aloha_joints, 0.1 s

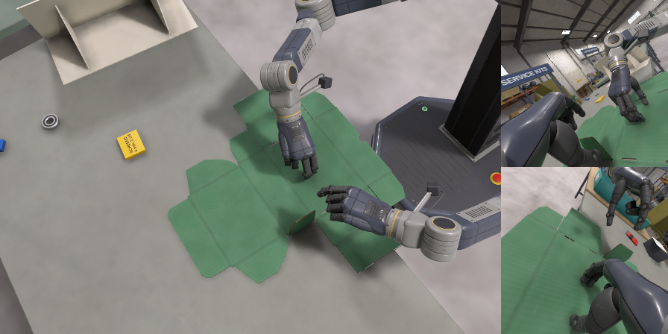R joints 18 81 -64 56 91 -77 -41, 603 -36 817, 1 0 -100, 27 96 0, 56, tips 14 11 124, 24 82 125, 6 82 125, -10 40 66, -21 39 60. L joints 35 65 -41 64 103 -66 -54, 643 131 911, 31 -57 -76, -36 67 -65, 41, tips 15 -8 125, 15 -85 126, 6 -44 74, -10 -40 66, -21 -39 59. Torso joints 370. Base. Camera 978 465 1989, -20 -42 -88, -83 56 -8
[0.612, 1.141, -0.722, 1.122, 1.800, -1.151, -0.943, 0.43, 0.015, -0.008, 0.125, 0.015, -0.085, 0.126, 0.006, -0.044, 0.074, -0.010, -0.040, 0.066, -0.021, -0.039, 0.059, 0.320, 1.412, -1.117, 0.982, 1.594, -1.351, -0.721, 0.58, 0.014, 0.011, 0.124, 0.024, 0.082, 0.125, 0.006, 0.082, 0.125, -0.010, 0.040, 0.066, -0.021, 0.039, 0.060, 0.370, 0.000, 0.000, 0.000]

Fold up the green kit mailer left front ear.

[0.704, 1.054, -0.698, 1.214, 1.877, -1.285, -0.999, 0.43, 0.016, -0.008, 0.125, 0.015, -0.085, 0.126, 0.006, -0.044, 0.074, -0.010, -0.040, 0.066, -0.021, -0.039, 0.059, 0.321, 1.384, -1.126, 0.971, 1.587, -1.336, -0.745, 0.43, 0.009, 0.018, 0.124, 0.024, 0.082, 0.126, 0.006, 0.085, 0.126, -0.010, 0.040, 0.066, -0.021, 0.039, 0.060, 0.368, 0.000, 0.000, 0.000]
